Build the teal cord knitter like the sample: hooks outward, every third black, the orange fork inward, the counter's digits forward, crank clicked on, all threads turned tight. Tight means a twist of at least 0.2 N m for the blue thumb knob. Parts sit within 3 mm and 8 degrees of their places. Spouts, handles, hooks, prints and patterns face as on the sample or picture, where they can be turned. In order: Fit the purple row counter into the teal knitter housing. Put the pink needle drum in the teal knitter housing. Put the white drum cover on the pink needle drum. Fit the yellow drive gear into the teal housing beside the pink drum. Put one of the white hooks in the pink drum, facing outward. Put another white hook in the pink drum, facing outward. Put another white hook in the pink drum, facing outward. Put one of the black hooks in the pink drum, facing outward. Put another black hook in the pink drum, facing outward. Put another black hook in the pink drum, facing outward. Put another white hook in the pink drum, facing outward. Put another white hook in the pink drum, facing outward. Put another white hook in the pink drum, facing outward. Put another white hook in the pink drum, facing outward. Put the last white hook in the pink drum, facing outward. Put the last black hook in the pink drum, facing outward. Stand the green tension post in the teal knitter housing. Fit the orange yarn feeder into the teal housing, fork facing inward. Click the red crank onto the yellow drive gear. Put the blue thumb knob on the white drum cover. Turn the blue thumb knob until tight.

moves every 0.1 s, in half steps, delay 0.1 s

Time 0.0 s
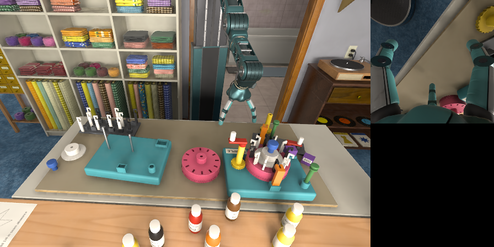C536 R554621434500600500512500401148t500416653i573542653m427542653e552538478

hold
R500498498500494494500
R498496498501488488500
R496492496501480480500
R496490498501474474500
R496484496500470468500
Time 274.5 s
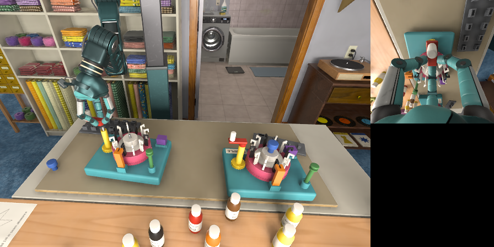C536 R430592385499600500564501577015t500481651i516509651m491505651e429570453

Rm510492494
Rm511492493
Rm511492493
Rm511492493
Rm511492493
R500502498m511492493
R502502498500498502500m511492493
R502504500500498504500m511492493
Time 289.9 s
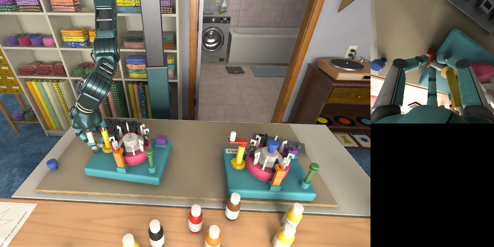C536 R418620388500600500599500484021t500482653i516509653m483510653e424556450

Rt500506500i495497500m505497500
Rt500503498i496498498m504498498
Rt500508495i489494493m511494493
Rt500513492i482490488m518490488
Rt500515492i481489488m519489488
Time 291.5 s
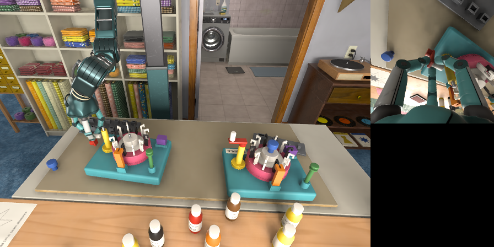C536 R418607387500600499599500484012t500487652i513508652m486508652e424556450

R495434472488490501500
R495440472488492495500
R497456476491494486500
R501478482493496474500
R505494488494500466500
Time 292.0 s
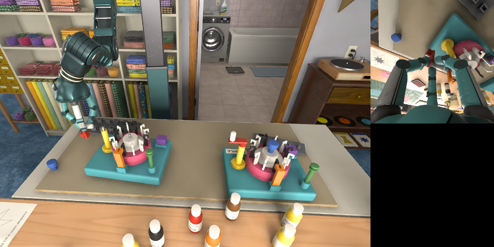C536 R418593381504599490600495491012t500487652i513508652m486508652e423553448

R508504492494502462500
R510506497496502462500
R510502499496502462500
R510500501498504462500
R510498502498504462500i481490489m519490489
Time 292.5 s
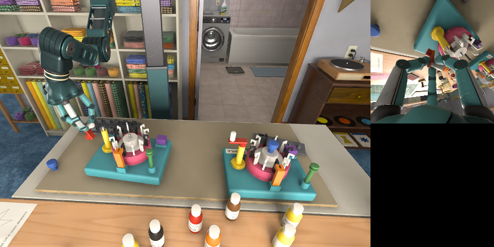C536 R421592378536592485592463492012t500487652i513508652m486508652e415555448

R510494502498504460500i481490489m519490489
R510486504496504456500i481490489m519490489
R508476508497506450500i481491488m519490488
R503462516495506438500i481491488m519491488
R499446522494504428500i481491488m519491489
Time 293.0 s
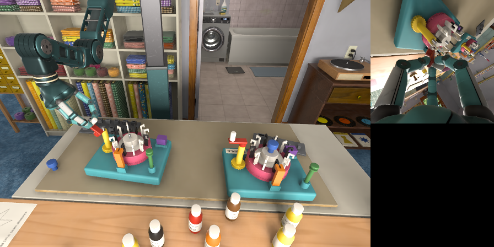C536 R424589379567572481571431489012t500487652i513507652m487508652e405558450

R489430527492502423500i481491488m519491489
R480422531490502425500i481491488m519491489
R476432531489502437500i481491488m519491489
R479454525490500455500i481491488m519491489
R487498515495498476500i481491488m519491489
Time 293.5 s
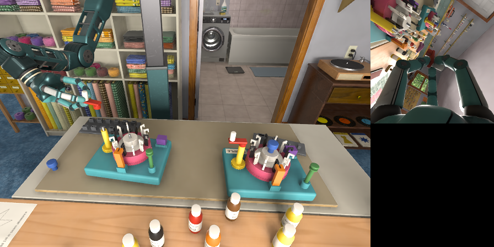C536 R422571386595518475517402495012t500487652i513507652m487508652e391563459

R496542506499498490500i481491488m519491489
R500574500i481491488m519491489
R500586498i481491488m519491489
R500578500i481491488m519491489
R500564502i481491488m519491489
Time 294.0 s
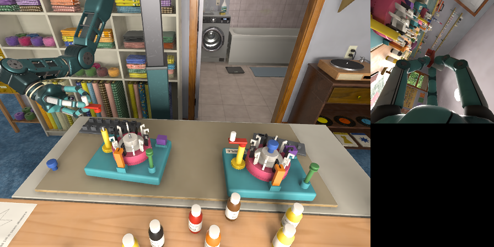C536 R420581387597506476505400497012t500487652i513507652m487508652e390566462

R500546502i481491488m519491489
R500530500i481491488m519491489
R500514500i481491488m519491489
Ri481491488m519491489
Ri480491488m519491489
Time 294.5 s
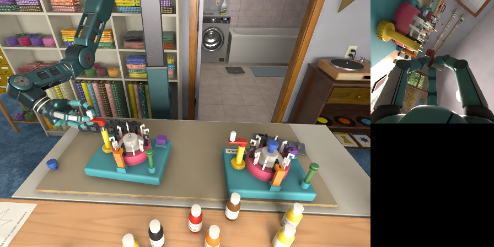C536 R420592388597506476506400497012t500487652i513507652m487508652e390567462

Ri480491488m519491489
R502500500i480491488m519491489
Ri480491488m519491489
R500500500i480492488m519491489
Ri480492488m519491489
R500502500i480492488m519491489
R500504498500500502500i480492488m519491489
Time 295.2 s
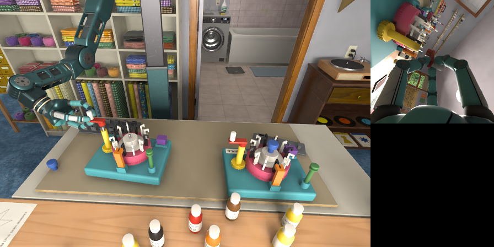C536 R420592388597507476506400497012t500487652i513507652m487508652e390567462

R500506496i480492488m519491489
R500508498i480492488m519491489
R500510500i480492488m519491489
R500510500i480492488m519492489
R500508500i480492488m519492489
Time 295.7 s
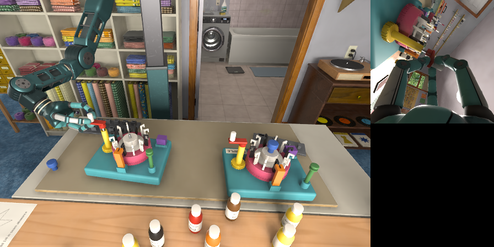C536 R420594387597507476507400497012t500487652i513507652m487508652e390566462

Ri480492488m519492489
Ri480492488m520492489
Ri480492488m520492489
Ri480492488m520492489
Ri480492488m520492489
Ri480492488m520492489
R500502500t500519488i472487480m528487481
R500504500t500523486i468485475m532484476
R500504500t500523485i467484474m532484475
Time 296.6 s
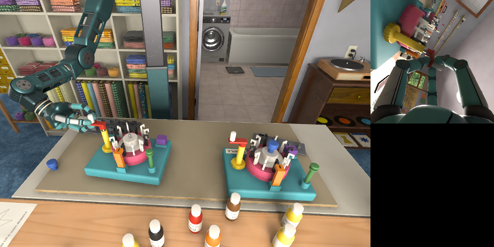C536 R420595387597507476507400497012t500487651i513507652m487508652e390566462

R500506500t500523486i467484474m532484475
R498506500i467484474m532484475
R498506500i467485474m532484475
R500504500i467485474m532484475
R500504500i467485474m532484475
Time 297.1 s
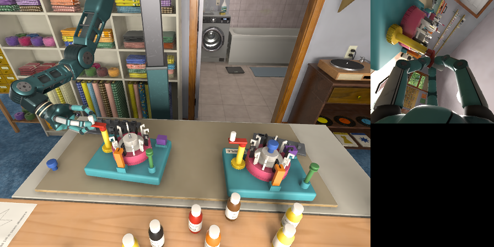C536 R420597387597507476507400497011t500488651i512507651m487508651e390566461

R500502500500500502500i467485474m532484475
Ri467485474m533484475
Ri467485474m533484475
Ri467485474m533484475
Ri467485474m533484475
R500502500i467485474m533485475
R500504500i467485474m533485475
R500506500i467485474m533485475
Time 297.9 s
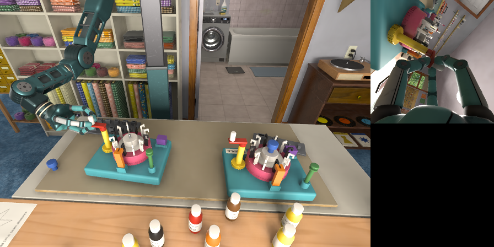C536 R420597387597508476507400497011t500488651i512507651m487508651e390566461

Ri467485475m533485475
R500508500t500522487i467485475m533485475
Ri467485475m533485475
Ri467485475m533485475
Ri467485475m533485475
Ri467485474m533485474
Ri466485474m533485474
Ri466485474m533485474
Rt500526482i462482467m538482467
R500510500t500527481i461482465m539481465
R500512500i461482465m539481465
Ri461482465m539481465
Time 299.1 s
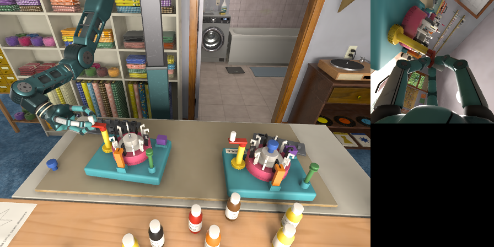C536 R420597387597507476507400498010t500488651i512507651m487507651e390565461

Ri461482465m539481465
Ri461482465m539481465
Ri461482465m539481465
Rt500526482i461482465m539481465
Ri461482465m539481465
R500508500i460482465m539481465
R500504500i460482464m539481464
R500500500i460482464m539481464
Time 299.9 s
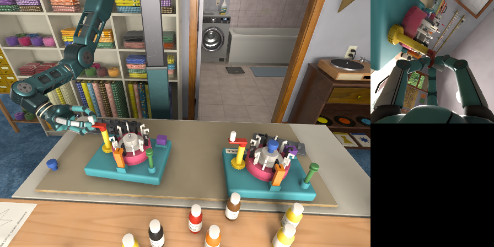C536 R420597387597507476507400498010t500488651i512507651m487507651e390565461

R500496500i460482464m540481464
R500494500i460482464m539481464
Ri460482464m539481464
Ri460482464m539481464
Ri460482464m540481464
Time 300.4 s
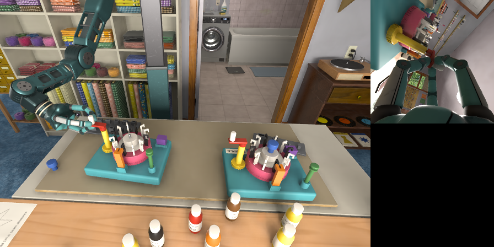C536 R420597387597508476507400497010t500488651i512507651m487507651e390566462

R498500500i460482464m540481464
Ri460482464m540481464
Ri460482464m540481464
R498496500t500526483i460482464m540481464
R498492500i460482464m540481464
R500488500i460482464m540481464
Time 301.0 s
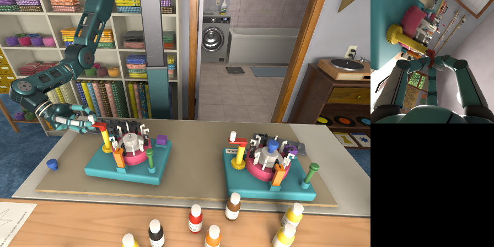C536 R420596387597508476507400497010t500488651i512507651m487507651e390566462

R500488502i460482464m540481464
R500490502i460482464m540481464
Ri460482464m540481464
R500498500i460482464m540481464
Ri460482464m540481464
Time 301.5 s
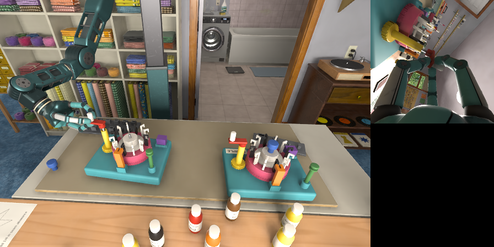C536 R420594387597508476508400497010t500488651i512507651m487507651e390566462

Ri460482464m540481464
Ri460482464m540481464
Ri460482464m540481464
R500500500498498496500i460482463m540481463
R500502500496498492500i460482463m540481463
R498504498496498492500i460482463m540481463
R500508498t500525483i460482463m540481463
R500508500i460482463m540481463
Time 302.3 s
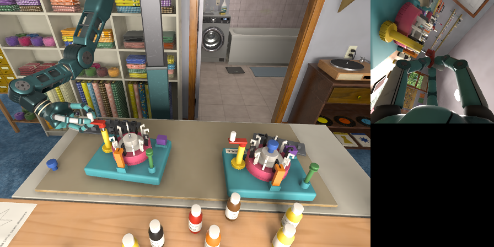C536 R420594387597503477503400499010t500488651i512507651m487507651e389565461

R502508502i460482463m540481463
R500506502i460482463m540481463
R500504500i460482463m540481463
Ri460482463m540481463
Ri460482463m540481463
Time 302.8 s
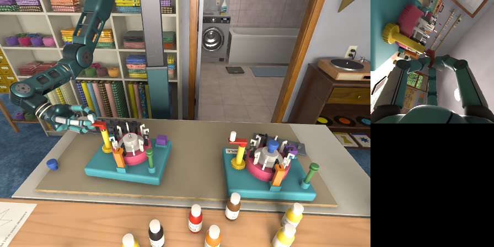C536 R420596387597503477503400499010t500488651i512507651m487507651e389565460

Rt500525484i460482463m540481463
Ri460482463m540481463
Ri459482463m541481463
R500502500i459482463m541482463
R500506500i459482463m541482463
R500508500i459482463m541482463
R500510500i459482463m541482463
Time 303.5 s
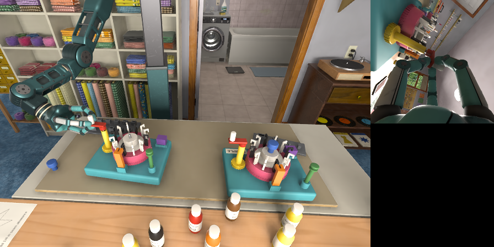C536 R420597387597503477503400499010t500488651i512507651m487507651e389564460

R500510500i459482463m541482463
R500510500i459482463m541482463
R500512500i459482463m541482463
Ri459482463m541482463
Ri459482463m541482463
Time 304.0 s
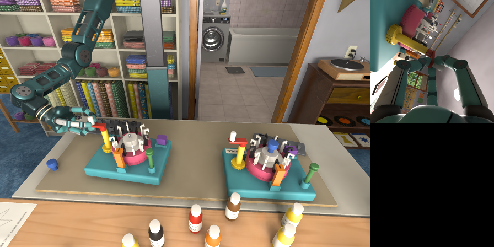C536 R420598387597502477502400500010t500488651i512507651m487507651e389563459

Ri459482462m541482462
Ri459482462m541482462
Ri459482462m541482462
Ri459482462m541482462
R500508500i459482462m541482462
R500504500i459482462m541482462
R500500500t500524484i459482462m541482462
R500496500t500524485i459482462m541482462
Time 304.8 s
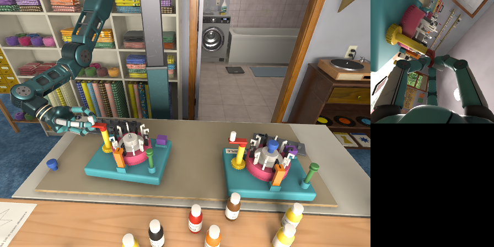C536 R420597387597502477502400499010t500488651i512507651m487507651e389563459

R498496500i459482462m541482462
Ri459483462m541482462
Ri459483462m541482462
Ri459483462m541482462
Ri459483462m541482462
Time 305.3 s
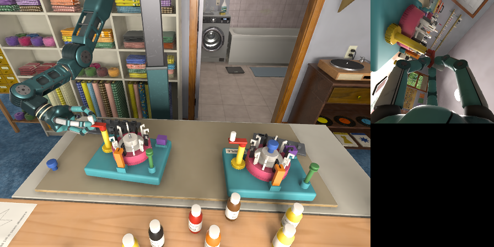C536 R420597387597503477503400499010t500488651i512507651m487507651e389564460

Ri459483462m541482462
Ri459483462m541482462
Rt500521487i463486469m537485470
R500502500t500518490i465487473m535487474
Rt500510495i480492489m519492489
Rt500501500i499500500m501500500
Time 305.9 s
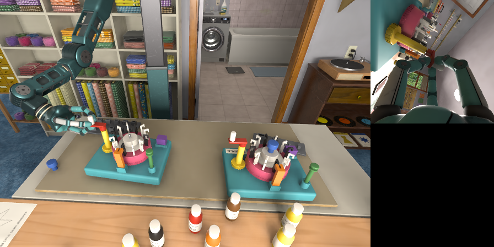C536 R420597387597503477503400499011t500488651i512507651m487507651e389564460

Rt500499500i501500500m499500500
Rt500499499i501500499
R500500500t500498499i501500499m500500499
Rt500498499i501501499m499501499
Rt500492501i505503500m494503500
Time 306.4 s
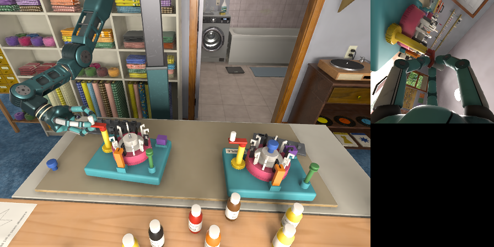C536 R420597387597503477503400499017t500485651i515509652m485509652e389564460

Ri507504500m493504500
Rt500494501i505503501m495503501
Ri502501501m499501501
hold
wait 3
R484498505
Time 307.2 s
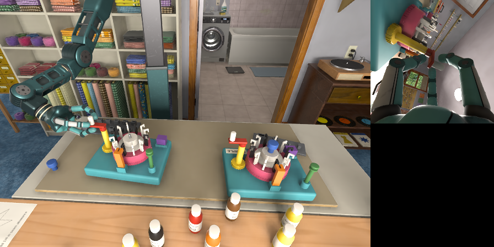C536 R420597387597503477503400499030t500477652i521512652m479512653e389564460

R470492508498500502500
R464480508493492514500
R470472506491484528500
R482468503488478537500
R496474502486476541500t500497500i502501500m498501500
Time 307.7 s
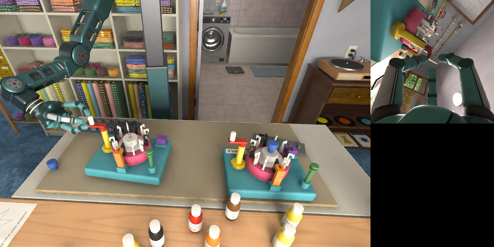C536 R413594389598512482512401503030t500477652i521512652m479512653e386563460

R504476498486474543500
R506478498486474543500m498501500
R508478498486474541500
R510480499484474541500
R510480499484476541500
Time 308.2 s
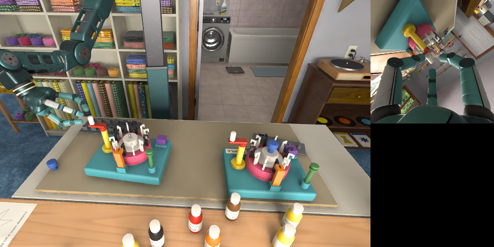C536 R413589389588547499546414522035t500474652i522513652m478513653e391559455

R512482499486476541500
R516482497486476543500
R518484497486474543500
R520484497486474541500
R520486497486476541500
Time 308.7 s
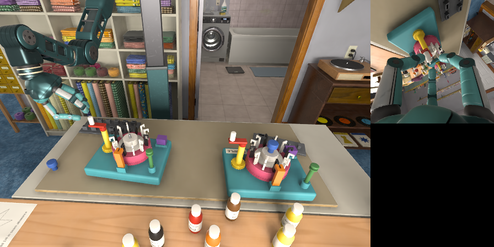C536 R416585389563577508567441545035t500474652i522513652m477513653e401558451

R522486497486476543500
R524490497486474543500
R528492495486474541500
R532494496486476541500
R538498494486476541500
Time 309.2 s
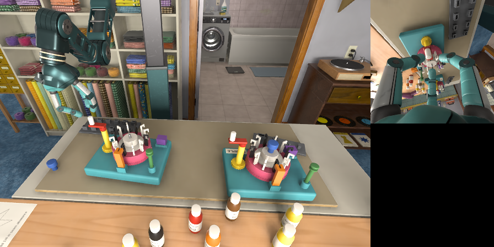C536 R421582388527596507570475567035t500474652i522513652m477513653e415559451

R542502494486478537500
R538506494491484524500
R530508494495492512500
R514508497
R504504498
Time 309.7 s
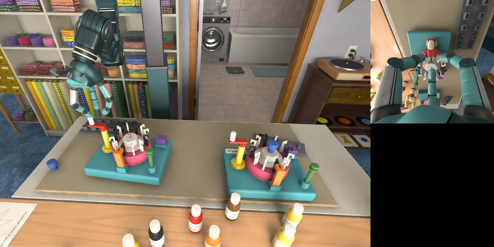C536 R430583386500600500562500579035t500474652i522513652m477513653e427561454

hold
R500500500500500500500
hold
hold
R500510500
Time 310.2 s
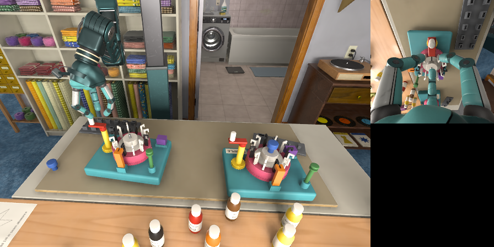C536 R430583385500600500562500579035t500474652i522513652m477513653e428561454

R500522500
R500534500
R500536500
R500536500
R500534500
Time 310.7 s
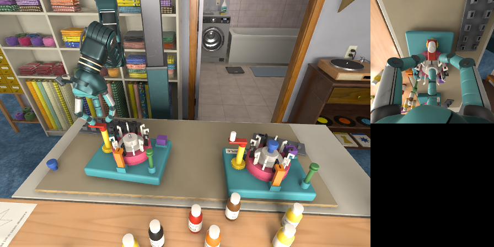C536 R430590385500600500562500579035t500474652i522513652m477513653e427563456

R500528500
R500522500
hold
hold
R500500500
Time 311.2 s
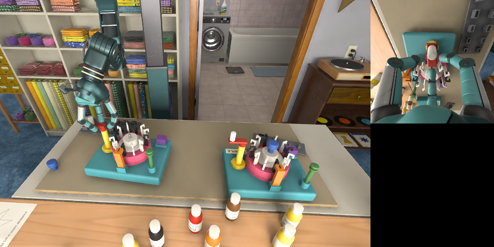C536 R430596385500600500562500579035t500474652i522513652m477513653e427565458

Rt500504500i496497500m505497500
hold
Rt500504500i496497500m505497500
Rt500504501i495497500m505497500
Rt500504501m505497500
Rt500499500i499500500m505497500
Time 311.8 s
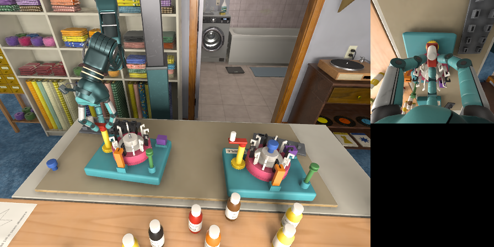C536 R430596385500600500562500579025t500478652i518510653m483510653e427565458

Rt500502499i498499499m502499499
Rt500511495i487492493m512493493
Rt500520491i477486486m521488486
hold
Rt500517492m519489488
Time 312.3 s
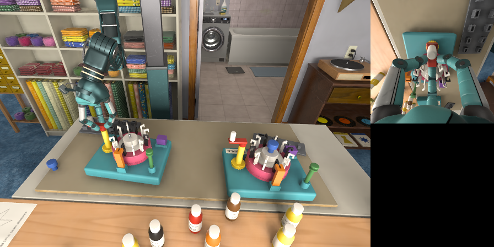C536 R430596385500600500562500579018t500481652i516509652m487507652e427565458

Rm518490489
hold
Ri479487487
hold
R500496500
R500492500
R500486500
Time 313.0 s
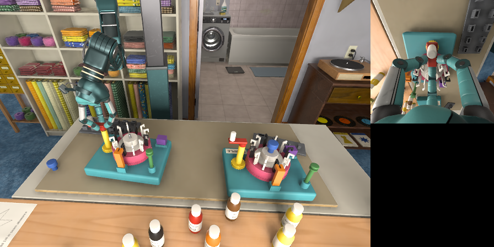C536 R430596385500600500562500579018t500481652i516509652m487507651e427565458

R500484500
R500488500
R502494502i479486487
Ri479486487
Ri479486487
